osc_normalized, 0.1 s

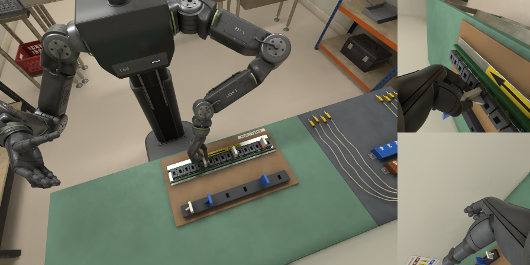R 483 -219 397, 36 93 9, 89 -32 -32, 81, tips 13 -10 103, 18 89 104, 3 90 105, -11 90 102, -24 88 86. L 463 114 71, 60 29 -74, -15 96 25, 7, tips 11 -28 104, 20 -48 105, 5 -47 104, -9 -35 47, -18 -35 43. Base. Camera 734 46 751, -50 11 -86, 31 95 -5

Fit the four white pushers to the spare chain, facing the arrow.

[0.000, 0.000, 0.000, 0.000, 0.000, 0.000, -1.00, 0.000, 0.000, 0.000, 0.000, 0.000, 0.000, 0.000, 0.000, 0.000, 0.000, 0.000, 0.000, 0.000, 0.000, 0.000, 0.000, 0.000, 0.000, 0.000, 0.000, 0.000, 1.00, 0.004, -0.007, 0.004, 0.000, 0.000, 0.000, 0.000, 0.000, 0.000, 0.000, 0.000, 0.000, 0.000, 0.000, 0.000, 0.000, 0.000, 0.000]
